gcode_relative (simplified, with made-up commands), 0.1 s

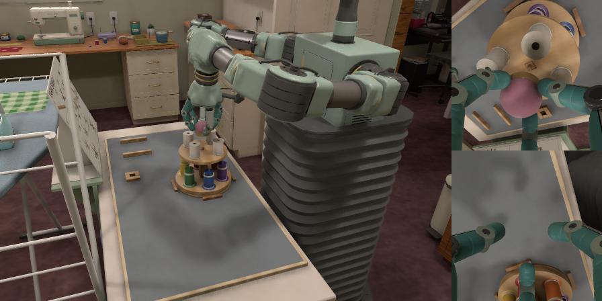R 390 -191 112, 0 0 -100, -59 81 0, 51, tips 0 -33 146, 29 17 146, -29 17 147. L 454 9 201, 0 -21 -98, 1 98 -21, 38, tips 0 21 145, 27 -12 146, -27 -11 147. Base. Camera 723 910 638, -31 -82 -48, -94 34 2

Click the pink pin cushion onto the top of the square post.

T1 G91 G1 X0.0 Y0.0 Z0.0 A0.0 B0.0 C0.0 S51.2
T2 G91 G1 X-0.1 Y-0.2 Z-9.4 A0.0 B0.0 C0.0 S22.7
